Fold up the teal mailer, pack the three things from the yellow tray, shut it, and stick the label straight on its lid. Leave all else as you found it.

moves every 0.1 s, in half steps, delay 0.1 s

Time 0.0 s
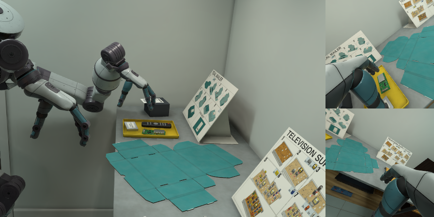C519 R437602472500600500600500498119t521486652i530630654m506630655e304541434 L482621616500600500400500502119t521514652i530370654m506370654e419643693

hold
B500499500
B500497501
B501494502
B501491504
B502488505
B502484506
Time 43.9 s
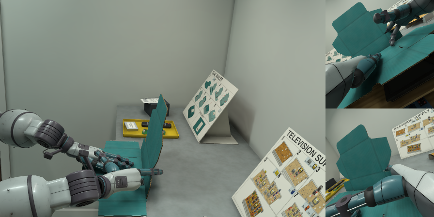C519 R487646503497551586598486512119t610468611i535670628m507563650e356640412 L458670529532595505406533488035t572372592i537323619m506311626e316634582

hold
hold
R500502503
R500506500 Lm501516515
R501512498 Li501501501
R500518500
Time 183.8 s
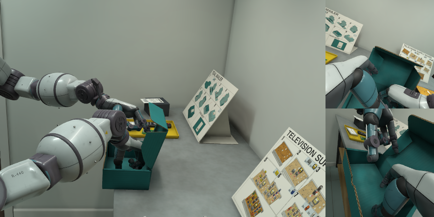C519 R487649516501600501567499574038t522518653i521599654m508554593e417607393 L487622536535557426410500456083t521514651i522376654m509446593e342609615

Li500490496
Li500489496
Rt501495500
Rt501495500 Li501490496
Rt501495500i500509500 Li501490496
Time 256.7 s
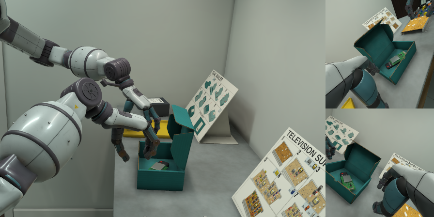C519 R494612479521597515594476524043t522526653i530589655m506589654e417605362 L489629568502600499408503540119t522513652i530374655m506371654e370575644

L492502542499488502500t499498501i500501500m500504500
L483504584499474502500t499494501i500505500m500508500
L477504608500468500500t499491501i500507499m500511500
L477502605500468500500t500489501i500505499m500511501e441464525
L478502603502468501500t500489501i500503498m500511501e445460523
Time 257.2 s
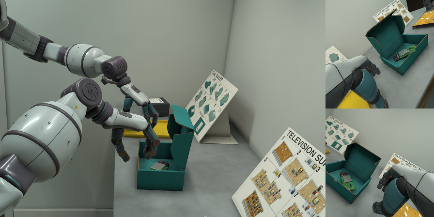C519 R493612479521597515594476524043t522526653i530589655m506589654e417605361 L485630586502600498402502521102t521505654i530383656m506381654e358569649

L480502605502468501500i500504499m500511500
L478504603502468501500t500496499i500507500m500511500
L477506605502468501500t500494499i500510500m500511500
L478502603502468501500t500491500i500511500m500505500
L478502603502468501500t500491500i500503500m500504500
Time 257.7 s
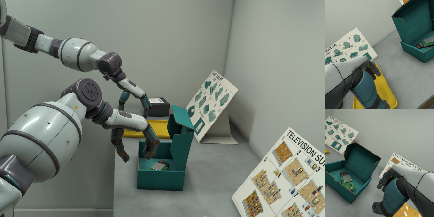C519 R494612479521597515594476524043t522526653i530589655m506589654e416604361 L480630613501600499400501492077t521493653i530394655m506397655e346561653

L479502602502468501500t500497500i500503500
L480504597502470501500t500498500i500503500
L486502561502482501500t500498500
Lt500497500
L500500500t500499500m500501500
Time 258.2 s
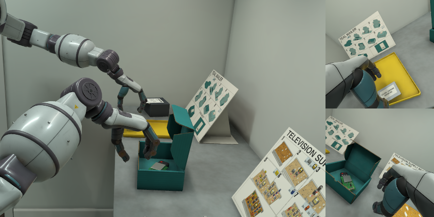C519 R493612479521597515594476524043t522526653i530589655m506589654e416604361 L476631632500600499404500473068t521487654i530399655m506399655e340556654

L501500498500500500500t500492499i500506499m500503499
L501500498t500499500i500500499m500500499
L503506500501500498500i500499500m500499500
L518540507503502490500e508518496
L534570512505502484500t500501500e512538489
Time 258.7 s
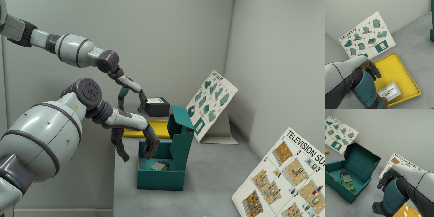C519 R494612479521597515594476524043t522526653i530589655m506589654e417604362 L477633632503600501404503473066t521485654i530399655m506399654e340557654

L528572510503502487500e512540489
L513544506
L500524500
hold
hold
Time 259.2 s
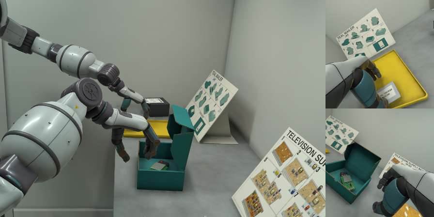C519 R494612479521597515594476524043t522526653i530589655m506589654e417605362 L481644634508600502404509474066t521485653i530399655m506399654e342563652

hold
hold
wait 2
L502500501
hold
hold
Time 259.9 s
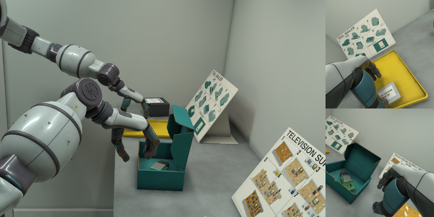C519 R494612479521597515594476524043t522526653i530589655m506589654e417605362 L481644634509600502404509474066t521485653i530399655m506399654e342563652

hold
L500502500
L500506500
L500510500
L500512500
L500512500
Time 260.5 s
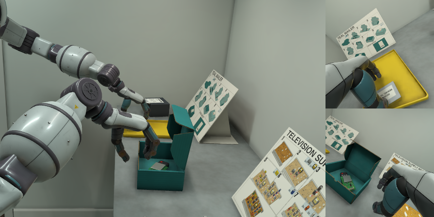C519 R494612479521597515594476524043t522526653i530589655m506589654e417605362 L481645634508600502404509474066t521485653i530399655m506399654e342564652

L498510499
L498510499
L500512500
L500500500
hold
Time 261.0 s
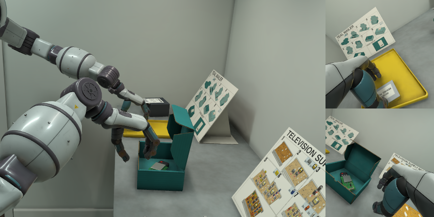C519 R493612479521597515594476524043t522526653i530589655m506589654e417605361 L481647634508600502404508474066t521485653i530399655m506399654e343565652

hold
hold
hold
L500500500
hold
L500502500501498498500
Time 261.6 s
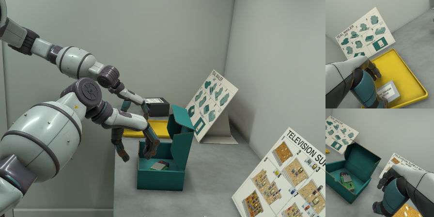C519 R494612479521597515594476524043t522526653i530589655m506589654e417605362 L481647634508600502404509474066t521485653i530399655m506399654e342564652

hold
L498504499
L504504501
L512504502
L517504504
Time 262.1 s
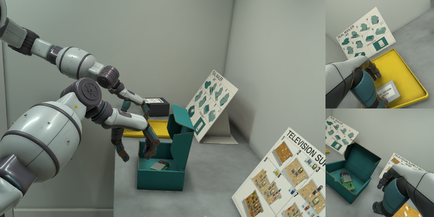C519 R493612479521597515594476524043t522526653i530589655m506589654e417605362 L482647634509600502404509473067t521486653i530399655m506399654e343565652

L521504506
L519502508
L521502506t501498499
L518504507t501497499
L510504503
